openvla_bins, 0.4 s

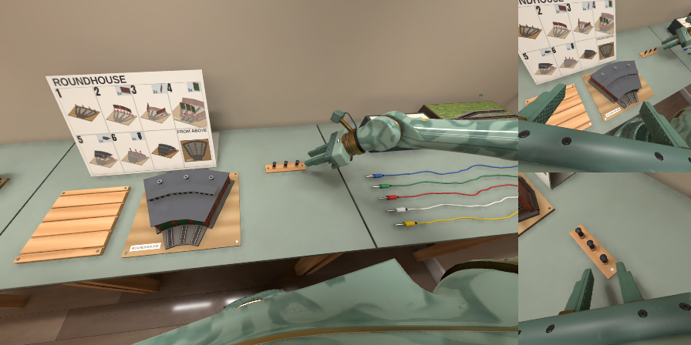R 167 -46 559, -61 24 76, 41 -72 56, 34. L -404 18 178, 39 -13 91, 86 41 -31, 110. Base. Camera 476, 0 -61 -79

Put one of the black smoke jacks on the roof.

113 131 141 128 128 128 61 128 128 128 128 128 128 255 128 128 128
